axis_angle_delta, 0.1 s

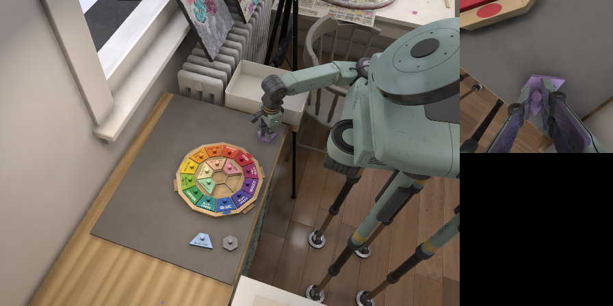R 474 -182 44, 0 0 -100, 56 -83 0, 13. Base. Camera 492 725 1172, 8 -57 -82, -99 -16 2

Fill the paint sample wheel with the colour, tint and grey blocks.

position: 0.0 0.0 0.6; rotation: -0.56 -0.47 0.68 0.1; gripper: 0.1
base: 0.0 0.0 0.0
